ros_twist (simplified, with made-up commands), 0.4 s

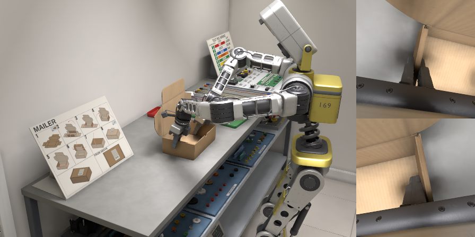R 507 -55 884, 41 -11 -90, -19 -98 3, 0. L 546 164 907, 26 -7 -96, -20 -98 1, 9. Base. Camera 68 1688 1699, 27 -88 -38, -96 -29 0

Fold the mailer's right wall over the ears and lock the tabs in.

right_twist: {linear: {x: -0.010, y: 0.002, z: -0.076}, angular: {x: 0.00, y: 0.00, z: 0.00}}
right_gripper: {position: 0.000}
left_twist: {linear: {x: 0.000, y: 0.000, z: 0.000}, angular: {x: 0.00, y: 0.00, z: 0.00}}
left_gripper: {position: 0.000}
cmd_vel: {linear: {x: 0.000, y: 0.000}, angular: {z: 0.000}}
